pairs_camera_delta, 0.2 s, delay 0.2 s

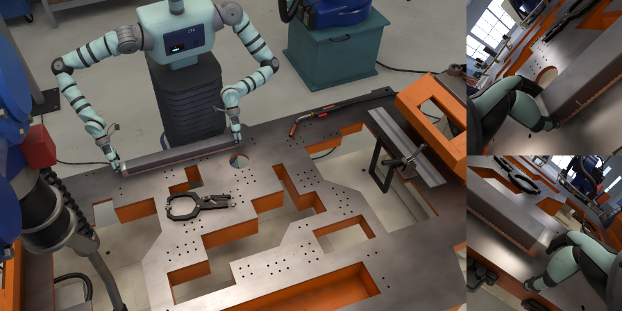R -512 40 1896, 26 60 76, 29 70 -65, 64, tips 13 1 105, 14 77 105, 3 77 105. L 8 -78 1945, 3 68 73, -31 -69 65, 42, tips 11 -11 104, 17 -66 105, 2 -66 105. Base. Camera 1435, -6 -66 -75

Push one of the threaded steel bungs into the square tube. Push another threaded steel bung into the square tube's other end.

R: position x=-1 y=+1 z=+0 rotation rx=+0.0 ry=-0.2 rz=-0.7 grip=+8 thumb thumb_x=+0 thumb_y=-3 thumb_z=+0 index index_x=+8 index_y=+6 index_z=+1 middle middle_x=+0 middle_y=+3 middle_z=+0 | L: position x=-2 y=-1 z=+1 rotation rx=+0.0 ry=-0.3 rz=+0.4 grip=-13 thumb thumb_x=+1 thumb_y=-5 thumb_z=+0 index index_x=+0 index_y=+3 index_z=+0 middle middle_x=+0 middle_y=+2 middle_z=-1 | base forward=+0 left=+0 turn_left=+0.0
